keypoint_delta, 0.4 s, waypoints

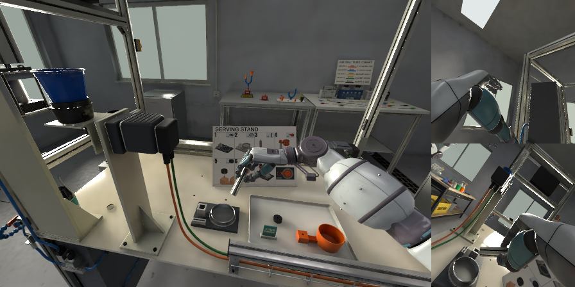R 103 413 542, -55 83 13, -81 -56 15, 4, tips 21 40 153, 24 75 154, 9 55 79. L -583 -169 168, -10 25 96, 67 73 -12, 119, tips 21 14 152, 30 -130 154, 6 -130 154. Base. Head 10 27. Camera 600, 0 45 89, 100 0 0

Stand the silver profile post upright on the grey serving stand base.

R447495494497496508505505487t501515495i502485495m500500500 L500500500500500500500500500t500500500i500500500m500500500 B500500500
